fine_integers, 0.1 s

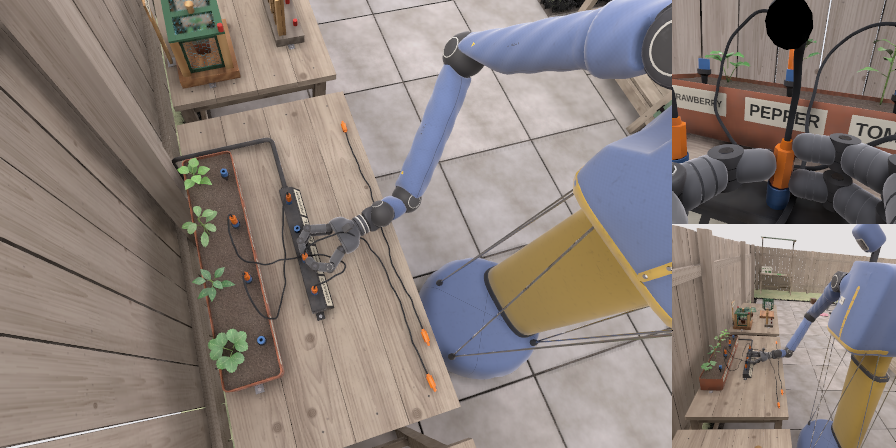R 719 -344 75, 99 13 -8, 13 -99 5, 10, tips 0 -17 158, 15 16 160, -15 14 160. Base. Camera 813 -18 1170, -19 -33 -93, -92 39 5
71851,-34405,7532,-22558,-1984,-20981,955,0,-1714,15805,1517,1560,15980,-1517,1423,16012,0,0,0

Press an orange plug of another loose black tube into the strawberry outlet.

71792,-34361,7399,-22570,-1958,-20957,2586,0,-2630,15904,1517,2468,16023,-1517,2485,16002,-3,6,3
